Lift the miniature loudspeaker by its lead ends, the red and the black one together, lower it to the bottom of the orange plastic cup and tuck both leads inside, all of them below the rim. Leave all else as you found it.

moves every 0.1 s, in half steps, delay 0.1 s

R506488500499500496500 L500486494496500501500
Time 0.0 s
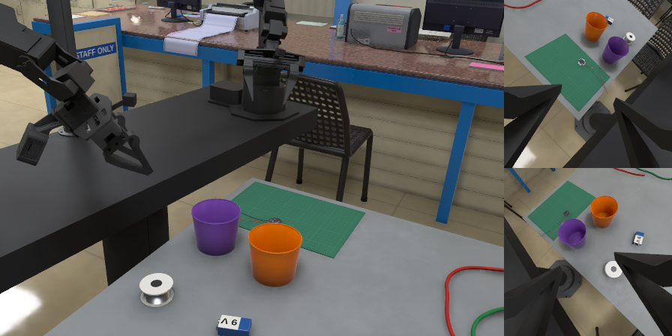C525 R456577414550584520544495411066 L506577497497579439400502506066

R509486505497496495500
R513486513494492494495
R520488530490482493500
R526492544483470493492
R533496555480462491500
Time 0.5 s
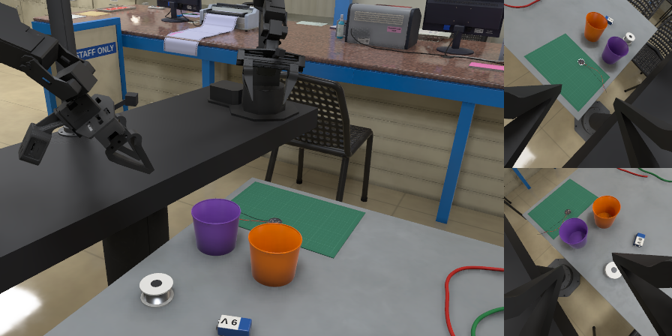C525 R457578418549585520553490416056 L506577497497579439400501506066

R535498560477458493496
R537498562475458492500
R537498562475458492496
R536500564475458492500
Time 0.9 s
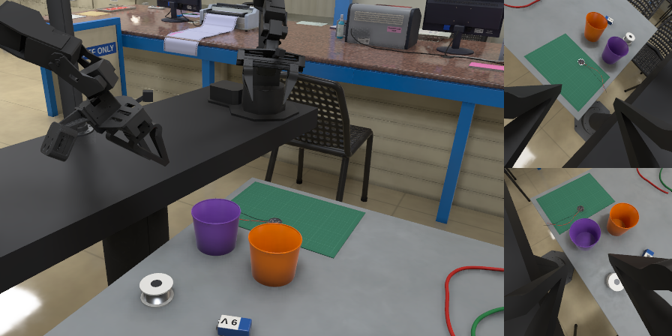C525 R461581425545587520568481429048 L506577497497579439400501506066

R536502564477456493496
R536502564477456493500
R534504564477456493496
R534504564479456493500
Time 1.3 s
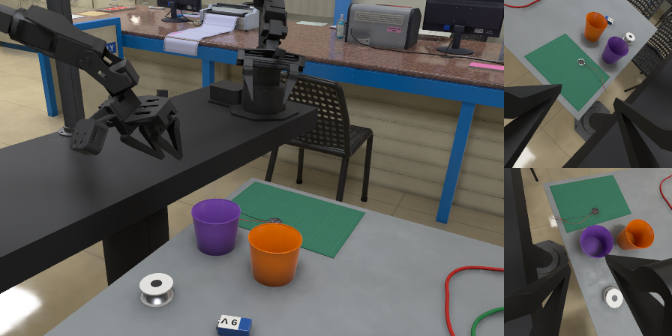C525 R464584434542589518582472449040 L506577497497579439400501506066

R534506565479456493496
R534508565479456493500
R534508565481456494496
R534510565481454494500
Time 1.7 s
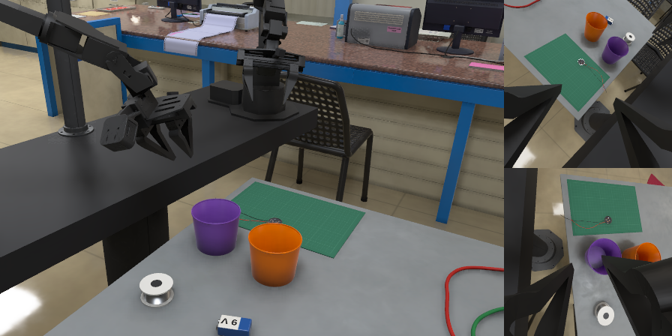C525 R468588444538591517591467474032 L506577497497579439400501506066

R535510566481454494495
R535512566481454494500
R535514568483456494495
R535518568483456494500
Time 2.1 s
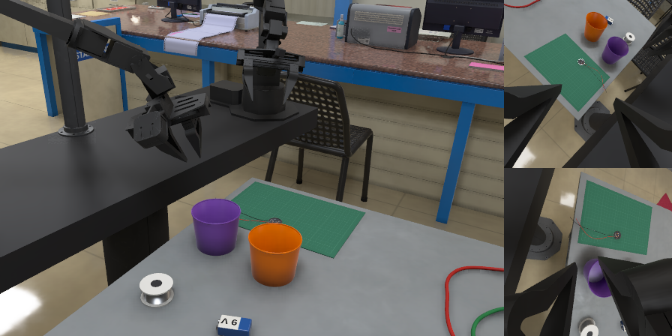C525 R472592453534593516594465500022 L506577497497579439400501506066

R535522568483456494500
R539530569483456494500
R542540572485456495500
R542548570487460494500
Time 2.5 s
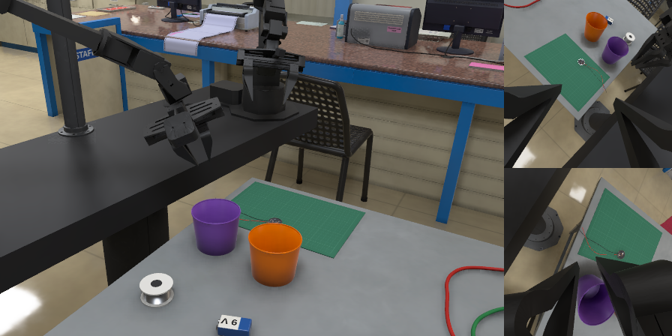C525 R476600462530594514591467526022 L506577497497579439400501506066

R540554563489466494500
R537546554494474494500
R533532542496480492500
R526512529
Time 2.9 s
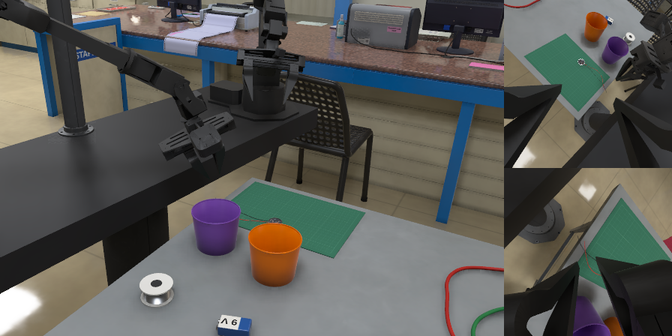C525 R480611470528595513585469542022 L506577497497579439400501506066

R520496521
hold
hold
R512480514
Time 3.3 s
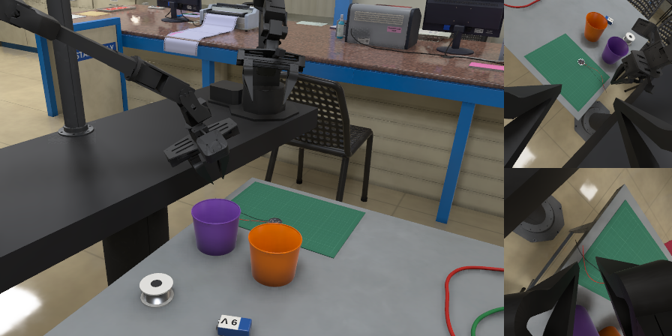C525 R481613470528595513585469543022 L506577497497579439400501506066

R510486514501496496500
R510496514501496496497
R510512514498498499500
R510526516496498501500
R512530516496498501500
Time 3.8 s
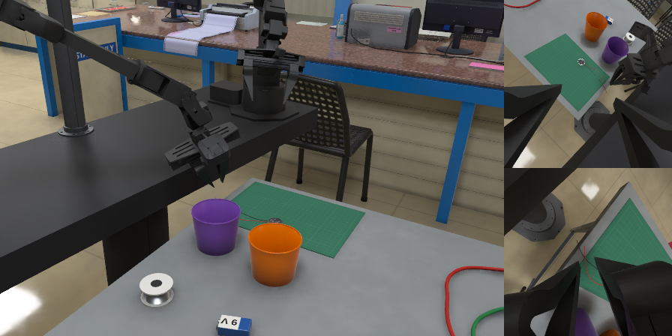C525 R481616470526596511585471544019 L506577497497579439400501506066

R511530518
R513524517501498498500
R518518516501500496500
R520512517
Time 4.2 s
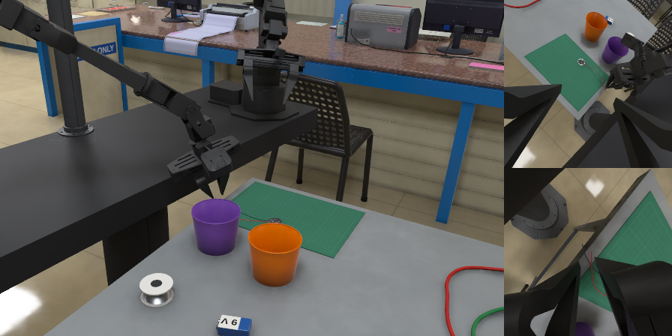C525 R481624471524597509585475545019 L506577497497579439400501506066

R520506517
R518498516
hold
hold
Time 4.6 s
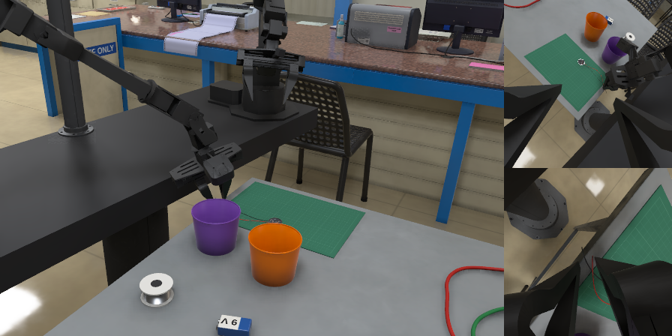C525 R482626471524597509586475545020 L506577497497579439400501506066

hold
R512492514504500495493
R512494514504500495480
hold
hold
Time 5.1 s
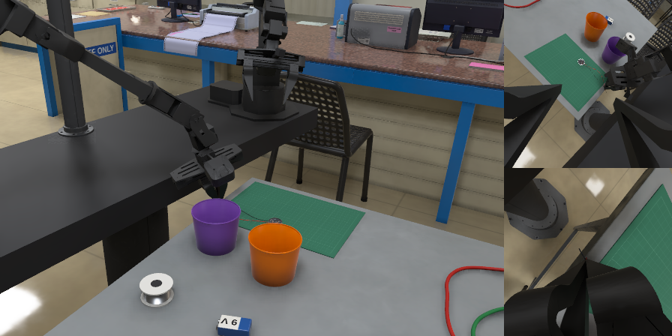C525 R482627471524597509586475545000 L506577497497579439400501506066

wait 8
R516476509
R522460505504502493500
R528434498
R534410492507504492500
R542388488
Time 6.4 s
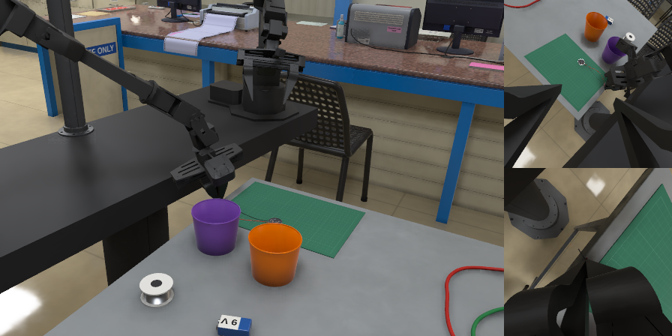C525 R483624471523597508586476545000 L506577497497579439400501506066

R544380487
R539392490
R533410496
R527428500
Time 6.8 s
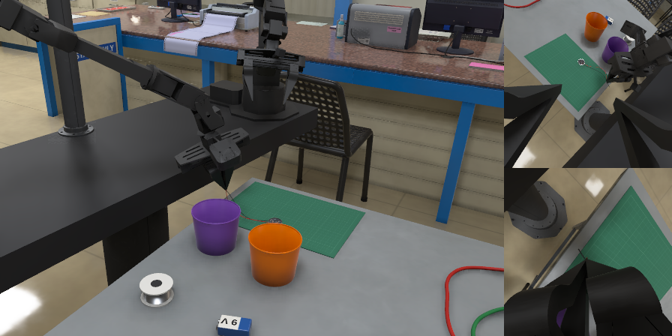C525 R486615468523597509587475544000 L506577497497579439400501506066

hold
hold
hold
R525446502
R528440498
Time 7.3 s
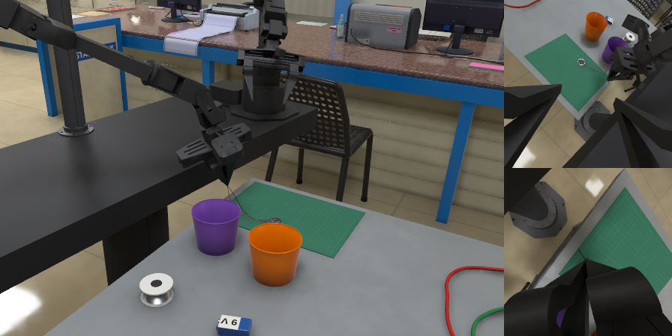C525 R486614468523597509587476544000 L506577497497579439400501506066

R537432491504502487500
R548420482505504485500
R559406473506506481500
R567392463507508479500
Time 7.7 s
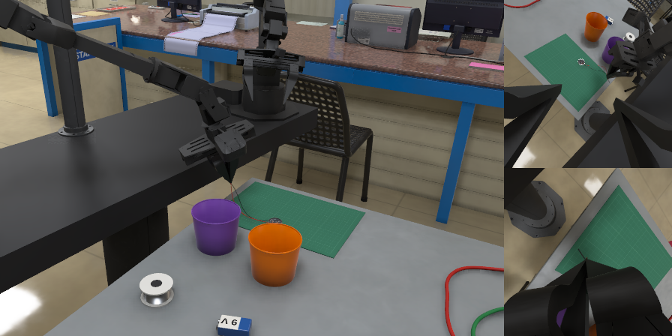C525 R490609466525596509587473542000 L506577497497579439400501506066

R573380456505508478500
R572370454505506478500
R563360460502504480500
R552352464502500480500
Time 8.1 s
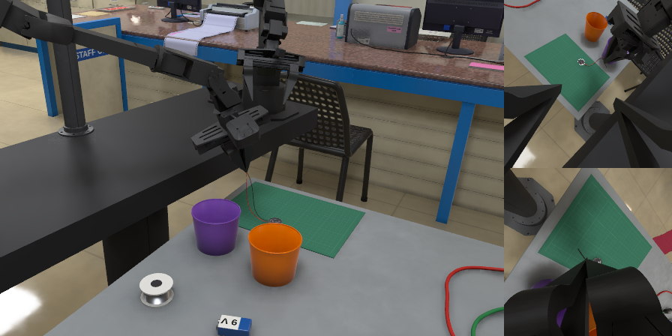C525 R499597459530595508587469539000 L506577497497579439400501506066

R538342472502496482500
R524334478501492484500
R514330482500490485500
R507328479498488487500
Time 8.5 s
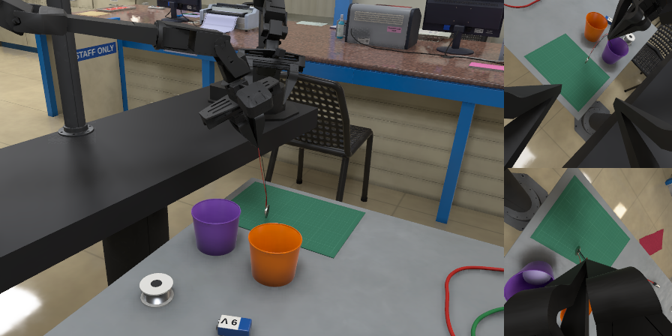C525 R501583456532594508584467543000 L506577497497579439400501506066

R504334468497488489500
R502344448495490488500
R501368420495496488500
R500394395495500488500
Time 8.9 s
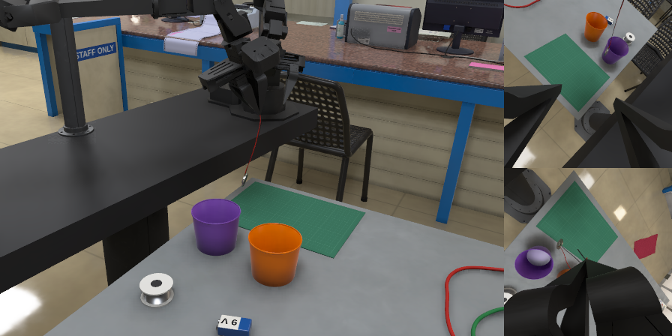C525 R501566451532594507581469550000 L506577497497579439400501506066

R501424380494504487500
R501446374493504489500
R497466379492506491500
R498474390
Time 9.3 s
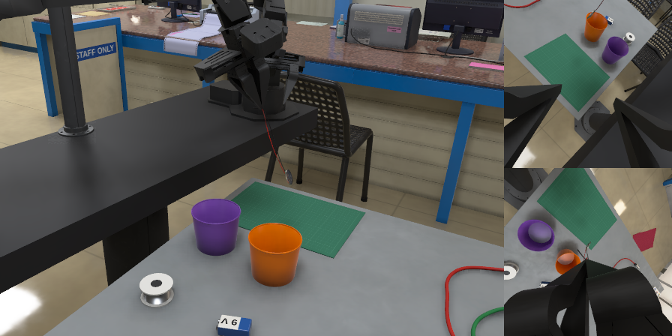C525 R502562433534594502581470550000 L506577497497579439400501506066

R498472407497504491500
R497470423497504491500
R497468444
R497466463
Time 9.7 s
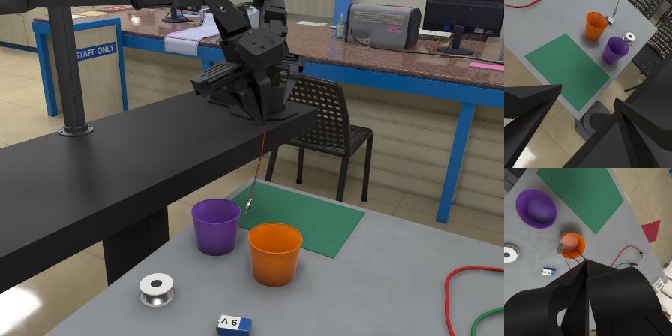C525 R502563420534594499582471549000 L506577497497579439400501506066

hold
hold
R496462492
hold
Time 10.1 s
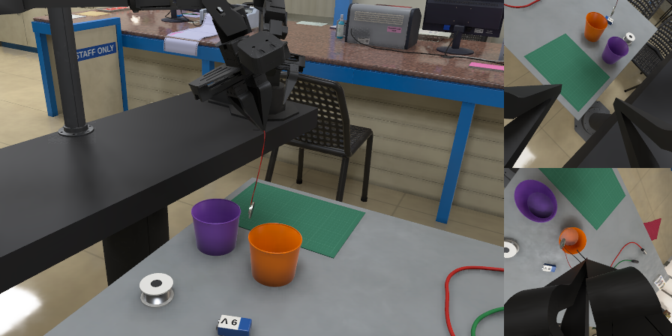C525 R502563418534594499582471549000 L506577497497579439400501506066

hold
hold
hold
hold
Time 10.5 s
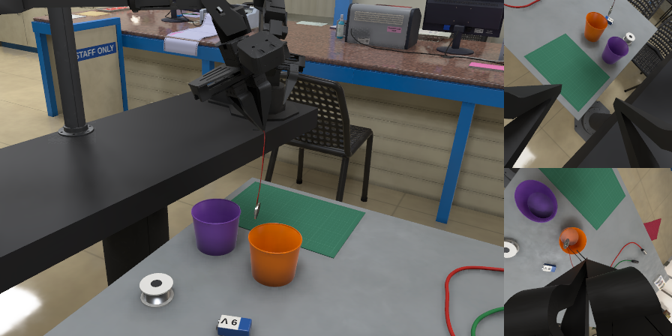C525 R502563418534594499582471549000 L506577497497579439400501506066

hold
hold
hold
hold
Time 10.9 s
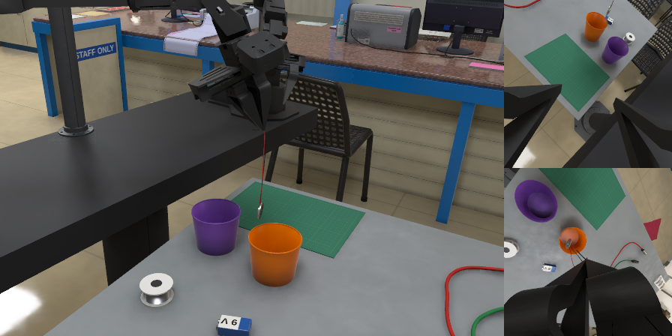C525 R502563418534594499582471549000 L506577497497579439400501506066

hold
hold
hold
hold
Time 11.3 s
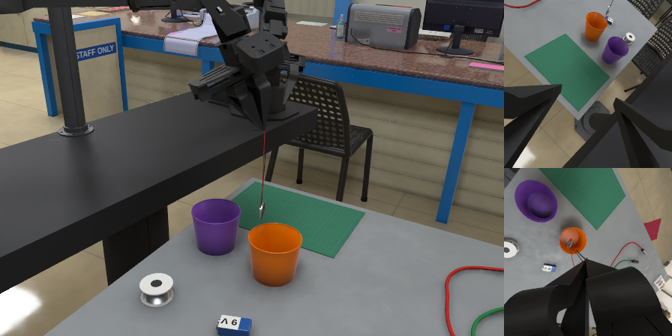C525 R502563418534594499582471549000 L506577497497579439400501506066

hold
hold
hold
hold
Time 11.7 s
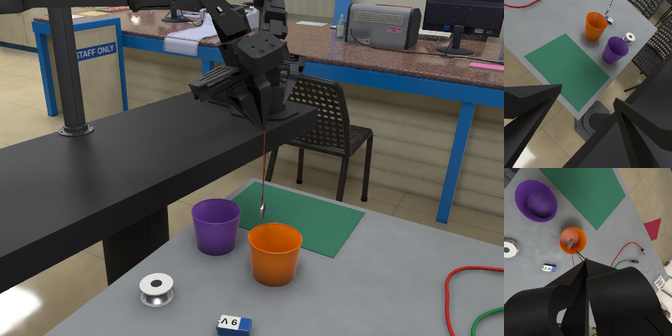C525 R502563418534594499582471549000 L506577497497579439400501506066

hold
hold
hold
hold
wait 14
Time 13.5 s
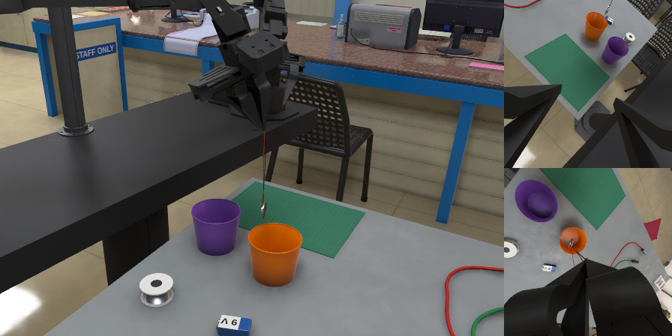C525 R502563418534594499582471549000 L506577497497579439400501506066

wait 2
R497474495500500494500
R500490494501502496500
R500514494503502499500
R502538494503504503500
R505558491504504506500
R506572489504506508500
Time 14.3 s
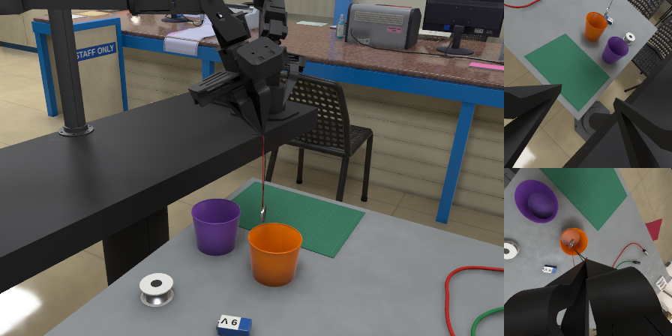C525 R502568418532595500583472548000 L506577497497579439400501506066

R506578487504508508500
R504578487504508508500
R504572487504508508500
R504560487504506506500
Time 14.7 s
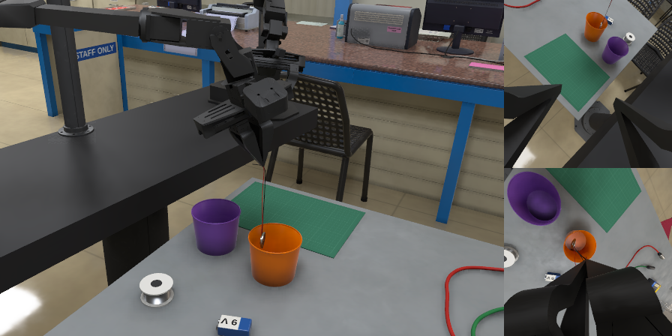C525 R502581417527596500586476546000 L506577497497579439400501506066

R506544489503506503500
R505526491504504501500
R504510495
hold
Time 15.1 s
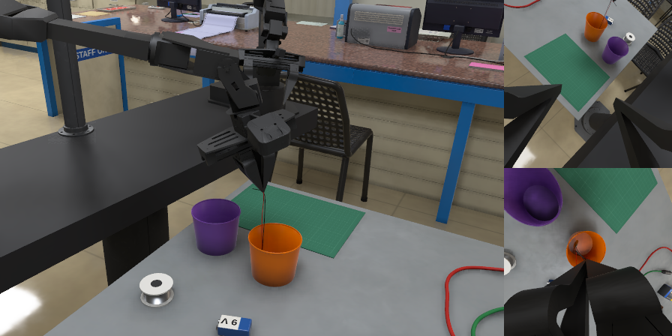C525 R503590416523597501587479544000 L506577497497579439400501506066

R502494494
hold
hold
hold
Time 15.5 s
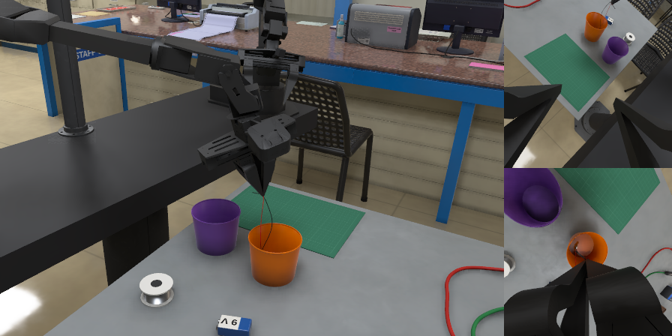C525 R502591416523597502588479543000 L506577497497579439400501506066

hold
hold
hold
hold
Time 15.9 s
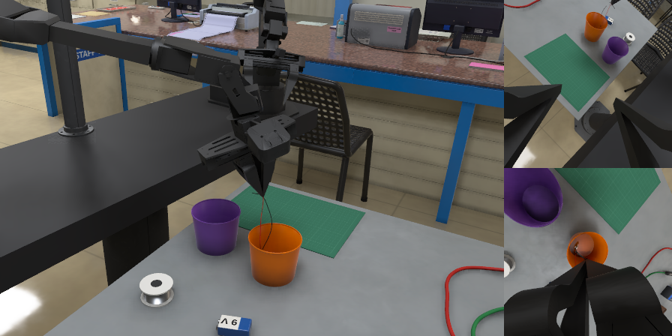C525 R502591416523597502588479543000 L506577497497579439400501506066

hold
hold
hold
hold
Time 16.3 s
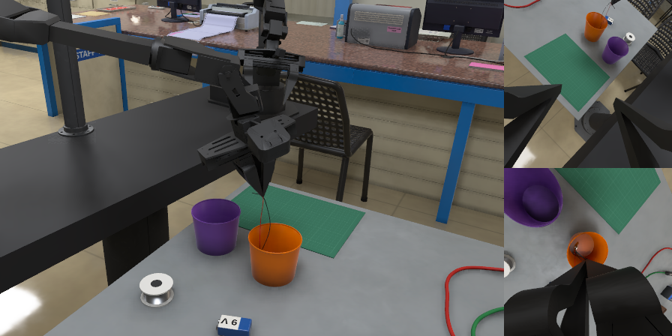C525 R502591416523597502588479543000 L506577497497579439400501506066

hold
hold
hold
hold
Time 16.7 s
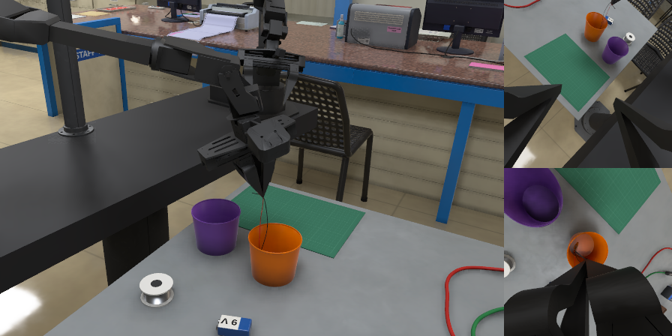C525 R502591416523597502588479543000 L506577497497579439400501506066

hold
hold
hold
hold
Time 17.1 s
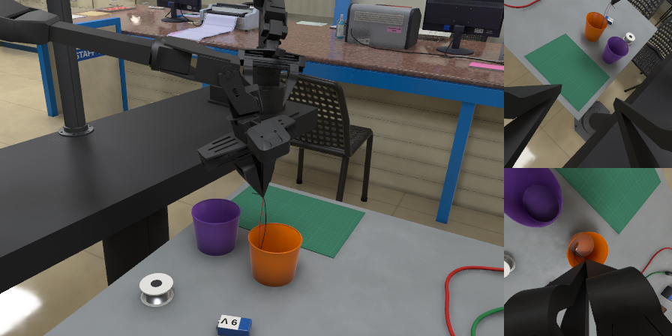C525 R502591416523597502588479543000 L506577497497579439400501506066

R506488494
R516490490499500496500
R528494484499498496500
R550496474497496495500
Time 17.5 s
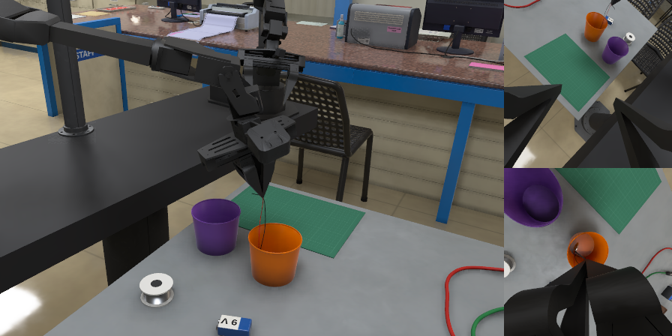C525 R503592416522598502588479544000 L506577497497579439400501506066

R567496467498494493500
R577502464496490492500
R579506469496486494500
R574510484493476496500
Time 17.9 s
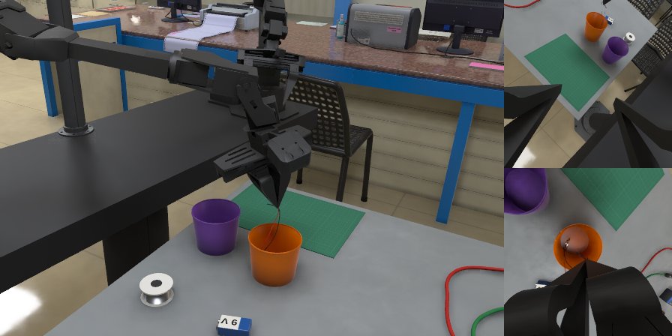C525 R511595412522598501585480548000 L506577497497579439400501506066

R565514502492466498500
R543506518490458497500
R518498529490452497500
R497488535489450496500
